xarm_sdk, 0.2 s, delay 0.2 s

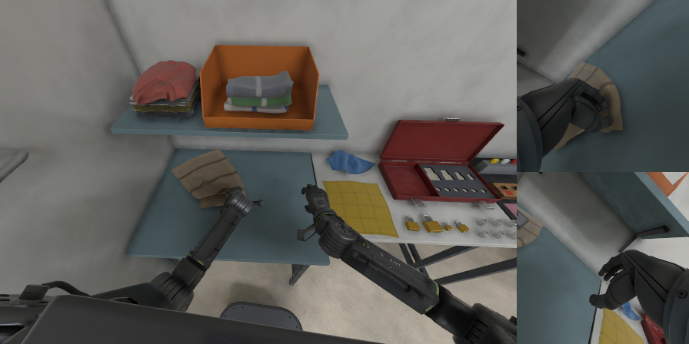R 480 -112 923, 49 10 -86, 84 19 50, 36, tips 12 15 104, 18 64 105, 3 64 105, -11 64 102, -23 66 92. L 521 139 796, 8 4 -100, -92 -39 -9, 16, tips 13 -27 104, 18 -54 105, 3 -57 104, -11 -51 103, -23 -52 92. Base. Head 7 50. Camera 127 9 1481, 63 8 -77, 12 -99 0
right.set_servo_cartesian([480.4, -111.7, 923.4, 149.7, 0.3, 102.3])
right.set_gripper_position(380)
right.move_thumb(12.2, 15.3, 104.3)
right.move_index(17.8, 63.9, 105.0)
right.move_middle(3.3, 63.9, 105.2)
right.move_ring(-10.8, 63.8, 102.3)
right.move_little(-23.3, 65.7, 92.1)
left.set_servo_cartesian([521.0, 139.0, 795.7, -175.0, 0.4, -66.8])
left.set_gripper_position(165)
left.move_thumb(13.2, -27.3, 103.5)
left.move_index(17.5, -54.1, 105.2)
left.move_middle(2.8, -57.1, 104.3)
left.move_ring(-10.8, -50.7, 102.5)
left.move_little(-22.8, -52.3, 91.9)
base.move(0.0, 0.0, 0.0)
head.move(7.0, 50.4)

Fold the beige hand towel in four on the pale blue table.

right.set_servo_cartesian([480.8, -111.6, 923.2, 149.7, 0.3, 102.3])
right.move_thumb(12.3, 15.1, 104.3)
right.move_index(17.8, 64.0, 105.0)
right.move_middle(3.4, 63.5, 105.2)
right.move_ring(-10.8, 63.6, 102.2)
right.move_little(-23.2, 65.9, 92.1)
left.set_servo_cartesian([498.8, 70.7, 792.2, -175.9, 0.2, -68.9])
left.set_gripper_position(193)
left.move_thumb(13.1, -24.5, 104.2)
left.move_index(17.5, -54.3, 105.0)
left.move_middle(3.4, -55.2, 104.9)
left.move_ring(-10.6, -50.7, 102.4)
left.move_little(-23.1, -52.6, 91.9)
base.move(0.0, -0.1, 0.0)
